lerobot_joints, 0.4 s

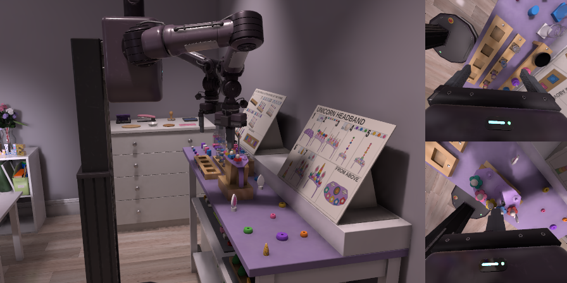R joints 99 25 -113 115 -69 -1 -47, 379 -69 192, 0 0 -100, 71 -71 0, 0. L joints 107 69 -125 119 -69 -4 78, 384 306 183, 0 -1 -100, 87 50 -1, 110. Torso joints 843. Base. Camera 56 -1337 514, 19 95 -23, 98 -20 -1
{"right_j1.pos": 99.0, "right_j2.pos": 25.3, "right_j3.pos": -113.3, "right_j4.pos": 115.3, "right_j5.pos": -69.0, "right_j6.pos": -1.0, "right_j7.pos": -46.8, "right_grip.pos": 0, "left_j1.pos": 106.7, "left_j2.pos": 68.6, "left_j3.pos": -125.4, "left_j4.pos": 118.8, "left_j5.pos": -69.3, "left_j6.pos": -3.9, "left_j7.pos": 77.7, "left_grip.pos": 100, "t1.pos": 843.4, "forward.pos": 0.0, "left.pos": 0.0, "turn_left.pos": 0.0}

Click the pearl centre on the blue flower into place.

{"right_j1.pos": 97.6, "right_j2.pos": 27.4, "right_j3.pos": -115.1, "right_j4.pos": 114.9, "right_j5.pos": -67.6, "right_j6.pos": -3.0, "right_j7.pos": -49.5, "right_grip.pos": 0, "left_j1.pos": 106.5, "left_j2.pos": 68.5, "left_j3.pos": -125.5, "left_j4.pos": 118.5, "left_j5.pos": -69.0, "left_j6.pos": -3.9, "left_j7.pos": 77.4, "left_grip.pos": 100, "t1.pos": 843.9, "forward.pos": -0.4, "left.pos": -0.3, "turn_left.pos": 0.0}
